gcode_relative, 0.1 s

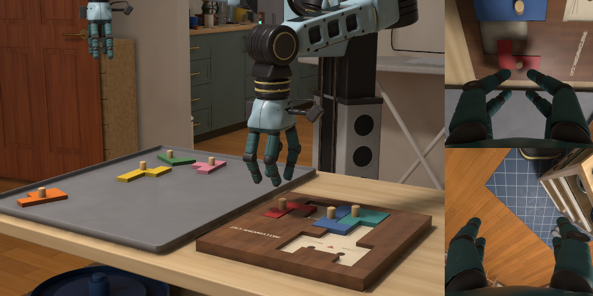R 518 -213 1029, 1 -1 -100, 0 100 -1, 112, tips 19 -66 131, 19 66 131, -19 66 131, -19 -66 131. L 317 603 881, -2 -1 -100, 76 65 -2, 23, tips 19 20 131, 19 -20 131, -19 -20 131, -19 19 131. Base. Camera 702 1654 1188, -26 -94 -23, -96 27 -1

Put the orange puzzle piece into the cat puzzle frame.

T1 G91 G1 X-0.6 Y0.5 Z0.3
T2 G91 G1 X-0.7 Y-0.3 Z-0.5 A0.0 B0.0 C0.0 S23.2
M100 (base) 1.4 -1.3 -0.5
